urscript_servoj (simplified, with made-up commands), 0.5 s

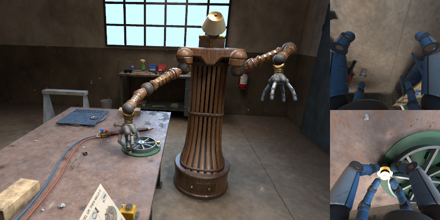R joints 45 70 -76 48 66 -86 -124, 822 -543 815, 0 0 -100, -58 81 0, 44, tips 0 -32 179, 31 0 179, 0 32 179, -31 0 179. L joints 96 117 -84 127 102 -64 -3, 550 480 1163, 32 4 -95, -75 61 -23, 195, tips 0 110 179, 110 0 179, 0 -110 179, -110 0 179. Torso joints 313. Base. Camera 2240 -68 1571, -94 -15 -31, -16 99 3
right: servoj([0.7919, 1.2169, -1.3307, 0.8424, 1.1511, -1.5027, -2.1702])
right: rq_move(198)
right: set_thumb([0.000, -0.032, 0.179])
right: set_index([0.031, 0.000, 0.179])
right: set_middle([0.000, 0.032, 0.179])
right: set_ring([-0.031, 0.000, 0.179])
left: servoj([1.6677, 2.0350, -1.4646, 2.2134, 1.7835, -1.1190, -0.0563])
left: rq_move(0)
left: set_thumb([0.000, 0.110, 0.179])
left: set_index([0.110, 0.000, 0.179])
left: set_middle([0.000, -0.110, 0.179])
left: set_ring([-0.110, 0.000, 0.179])
set_torso([0.313])
set_base([0.000, 0.000, 0.0000])

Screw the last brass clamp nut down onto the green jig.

right: servoj([0.8067, 1.2912, -1.5080, 0.8467, 1.3219, -1.4269, -2.7883])
right: rq_move(212)
right: set_thumb([0.000, -0.026, 0.179])
right: set_index([0.025, 0.000, 0.179])
right: set_middle([0.000, 0.027, 0.179])
right: set_ring([-0.025, 0.000, 0.179])
left: servoj([1.6680, 2.0357, -1.4630, 2.2129, 1.7852, -1.1200, -0.0571])
set_torso([0.312])
